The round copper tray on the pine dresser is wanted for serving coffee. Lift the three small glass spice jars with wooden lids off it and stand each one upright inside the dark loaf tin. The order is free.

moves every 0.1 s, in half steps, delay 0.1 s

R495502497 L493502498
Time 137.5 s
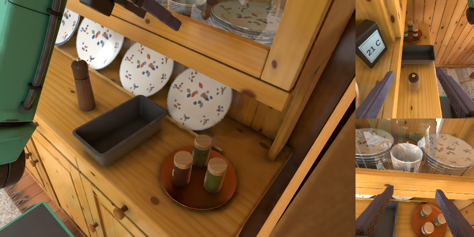C540 R496542369559557557572494431080e436569302 L422545428557566452440494420080e335554469

R501508498501502504500 L495498497
R524552489498514515500
R552622472492534536500
R566694450486552550500e498504501
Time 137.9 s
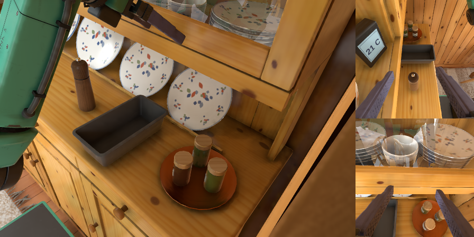C540 R500549368558563552567499425080e435570302 L421545428557566452440494420080e335554469

R554738429479562555500e497512505
R498500501500500500500 L496504499
R499508504
L494500500
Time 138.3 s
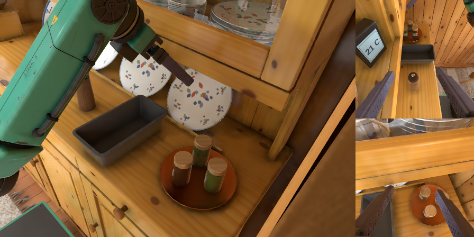C540 R505564364555572542556506417080e432573301 L422546428557566452440494420080e334555469

hold
hold
R485516484499506502500
R478540469494512508492
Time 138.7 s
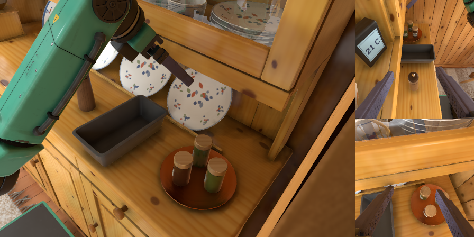C540 R505564364555573541556505417080e433573301 L421545428557566452440494420080e334555469

R486568460492518515500
R497588461491522519500
R506602465489524520500
R512604469487524521500
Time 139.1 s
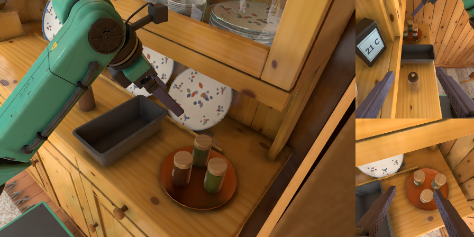C540 R504580356551581529542505409072e427577300 L421545428557566452440494420080e334555469

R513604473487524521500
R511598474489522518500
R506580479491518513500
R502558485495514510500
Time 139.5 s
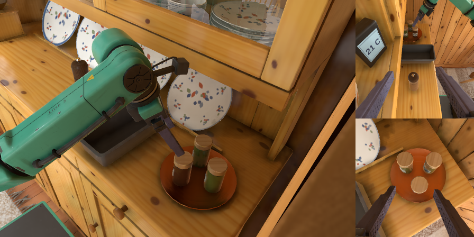C540 R508602350543590513525502403072e426577298 L422545428557566452440494420080e334555469

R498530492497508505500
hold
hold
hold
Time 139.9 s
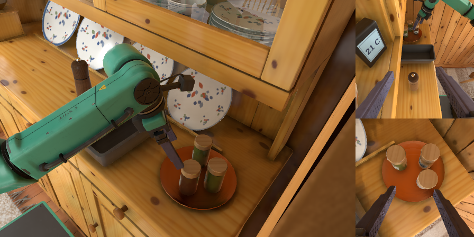C540 R508607349540591508520500402072e426577298 L421545428557566452440494420080e334555469

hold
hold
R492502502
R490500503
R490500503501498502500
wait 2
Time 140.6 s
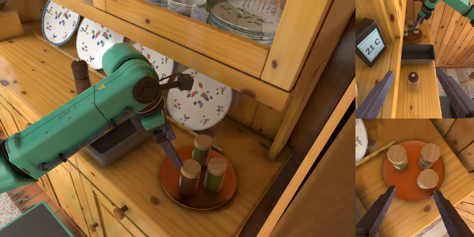C540 R508607349540591508520500402072e426577298 L421545428557566452440494420080e334555469

R502512485502502499500
R510526472502504499500
R523544472501506502500
R534558481501506502500
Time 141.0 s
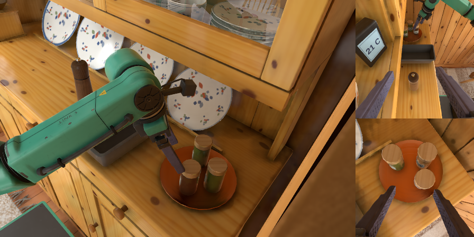C540 R510609346540591508518500402072e425577298 L421545428557566452440494420080e334555469

R534558494
R526548503502502499500
R514534506
R505522503501500498460
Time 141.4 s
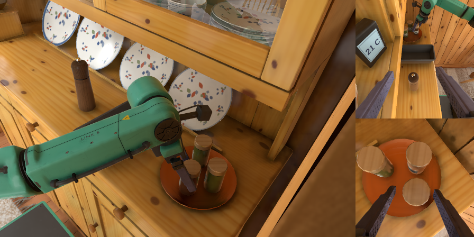C540 R518621344539592506515501401072e429577300 L422545428557566452440494420080e334555469

R499512502501498498460
R494506502500498500460
R492502502501500502460
R492502502502500501490
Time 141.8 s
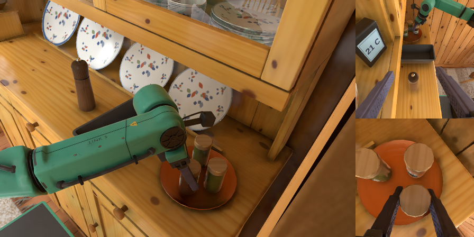C540 R520624344540592506515500401045e430576301 L421545428557566452440494420080e334555469

R490502503502498499490
R490502503502498499490
hold
hold
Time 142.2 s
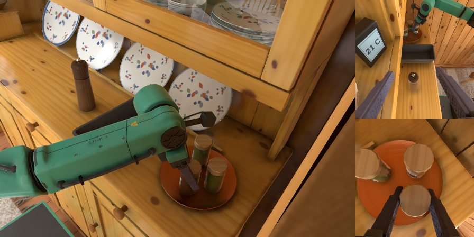C540 R520624344540592506515500401045e430576301 L421545428557566452440494420080e334555469

hold
hold
R489484504
R486464502
R473442502
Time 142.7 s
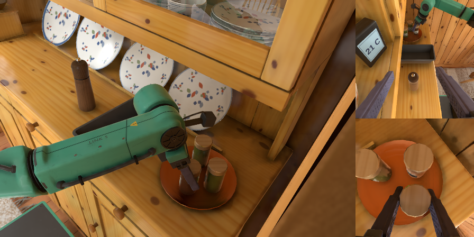C540 R520623344540592506515501401045e430576301 L422545428557566452440494420080e334555469

R457428503500498500500
R433438514500488500500 L493500498
R416454528501476502500
R410470546501470502500
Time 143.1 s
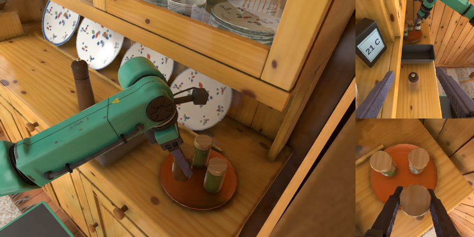C540 R513609344540591507518500402045e427576298 L422546428557566452440494420080e334555469

R410480563501468504500
R415486572501468504500
R416490576501466502500
R417494578502466501500
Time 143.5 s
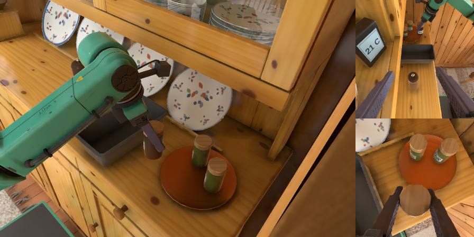C540 R495604356538592515538499408045e422578297 L421546428557566452440494420080e334555469

R416496576502468501500
R416498576503468503500
R421500570503468503500
R435500555502474501500
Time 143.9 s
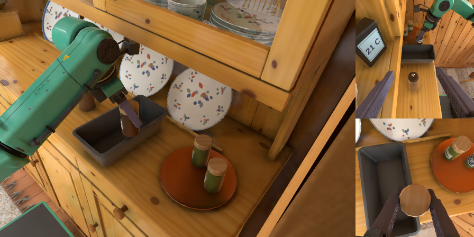C540 R479603372533592523558499419045e424578298 L421546428557566452440494420080e334555469

R452500540501482502500
R468502520501490502500
R485500505
hold
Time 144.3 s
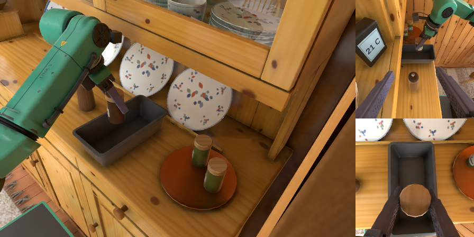C540 R470603382529592526568499427045e428576299 L421546428557566452440494420080e334555469

hold
hold
hold
R493502498
hold
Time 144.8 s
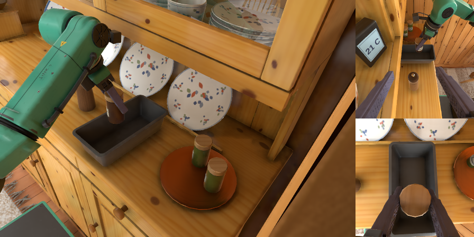C540 R470603382529592526568499427045e428576299 L421546428557566452440494420080e334555469

hold
hold
R495520497502498501500
R499540502
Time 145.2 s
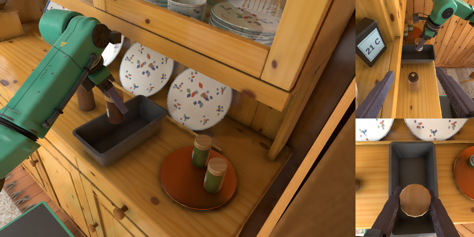C540 R470603382529592527568499427045e428576299 L421546428557566452440494420080e334555469

R507556517504496501500
R518564532
R528558544
R532544544
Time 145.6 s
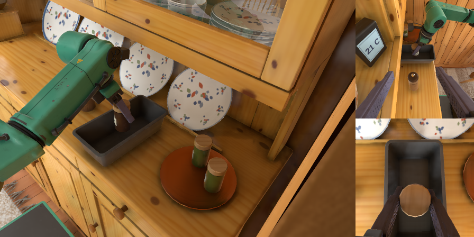C540 R474616387528592528569501428045e429576300 L421545428557566452440494420080e334555469

R530532529e565470549
R520524511501500498500e543492543
R506518498
R498512492500502500500
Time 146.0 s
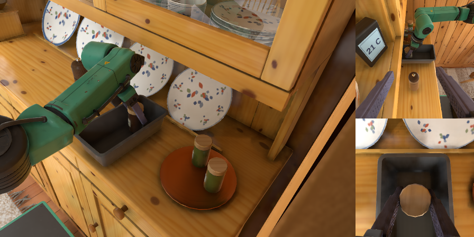C540 R481623395528592528569500428045e438570305 L422546428557566452440493420080e334555469

R495506489500502500500
R494506487500500500512
hold
R493502485
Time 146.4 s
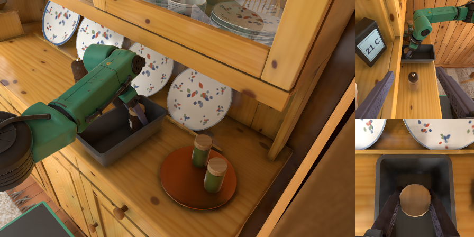C540 R482624396529592528569500428045e440569306 L421546428557566452440494420080e334555469

hold
hold
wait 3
R492504480
hold
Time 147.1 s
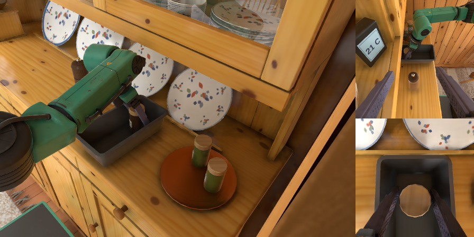C540 R482624396529592528569500428057e440570306 L421546428557566452440494420080e334555469

hold
hold
hold
R480482477502500499500
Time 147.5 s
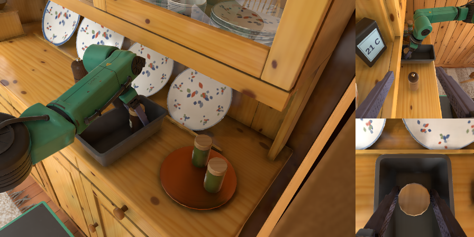C540 R482624395529592528569500428057e439570306 L421546428557566452440494420080e334555469

R460468466502498501500e503486495
R444454452
R446430445
R452436437504504501500
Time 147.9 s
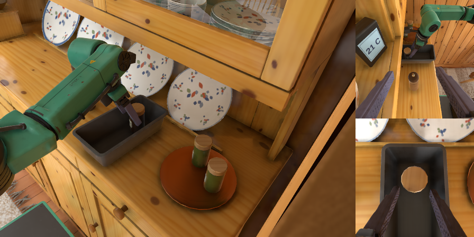C540 R476616388529592528569500428057e433571301 L422546428557566451440493420080e334555469

R466458431501506502504
R502482426501512502500
R535502422499518502500
R560514423499522502500
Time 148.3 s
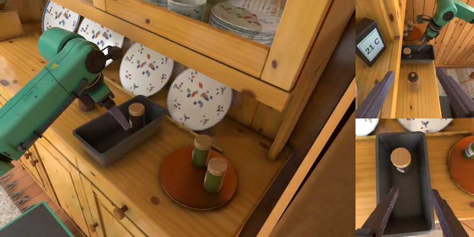C540 R473609373531591526563501423061e418579295 L421545428557566452440494420080e334555469

R576518427501522502500
R585518434501522502500
R588514440501524502500
R592510445498524501500
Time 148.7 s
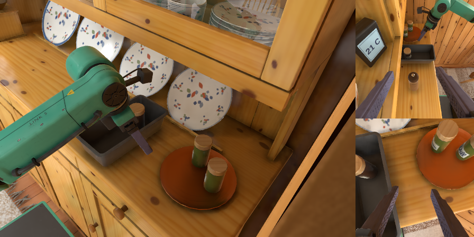C540 R490612358533592521550502413061e416580295 L421546428557566452440494420080e334555469

R592508447498522501500
R592506451499522498500
R585504455499522498500
R566502463499518498500
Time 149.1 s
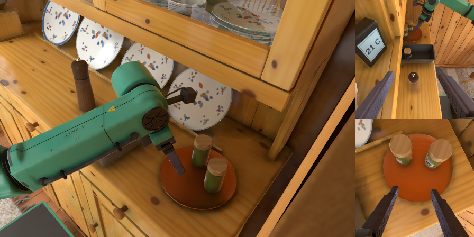C540 R511614347535593514535501406061e425576297 L422546428557566452440494420080e334555469

R546500473499512498500
R521500487499506498500
hold
hold
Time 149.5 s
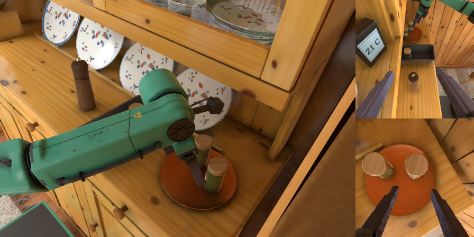C540 R520614342536593510527501404061e432572300 L422546428557566452440494420080e334555469

R491500505
R495504506
R510516512
R527526519
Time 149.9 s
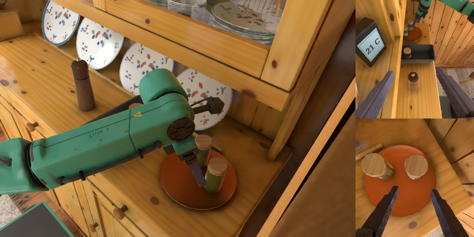C540 R521615342536593510527500404061e432572300 L421546428557566452440494420080e334555469

R542520521504500499500
R544518514e559462549
R524536495498502501500e549480550
R504542484494500502500e536492543
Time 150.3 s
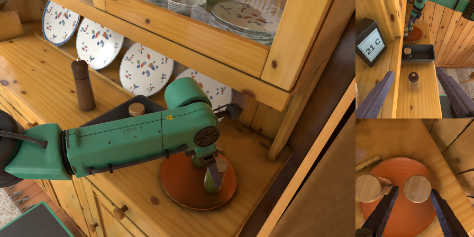C540 R532621346535593511527501404061e440567305 L422546428557566452440494420080e334555469

R493530485496500501460e528498537
R488510489500500500460
R479508486498500501460
R476510482498500501460
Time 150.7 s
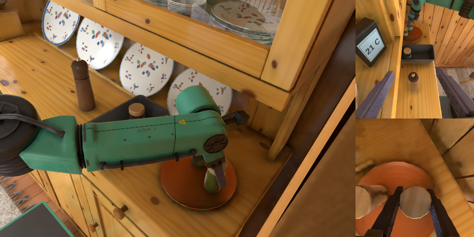C540 R535624346535593510527500404045e444564309 L421546428557566452440494420080e334555469

R473512481498502501490
R471514480497502503490
R473514479497502503490
R472514477
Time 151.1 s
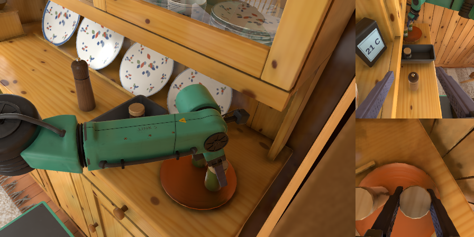C540 R536624347535593510527500404045e444564309 L421546428557566452440494420080e334555469

hold
hold
R470516478497500503500
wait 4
R468514476
